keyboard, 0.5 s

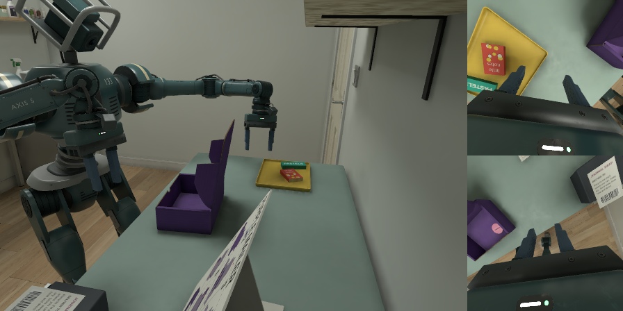R -270 300 625, 14 98 -10, -53 -1 -85, 38. L 99 383 1105, -3 97 -23, -98 -8 -17, 76. Base. Camera 523, 1 35 94, 100 -2 0

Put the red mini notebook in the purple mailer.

L> d102 f27 w24 k1 q4 l3
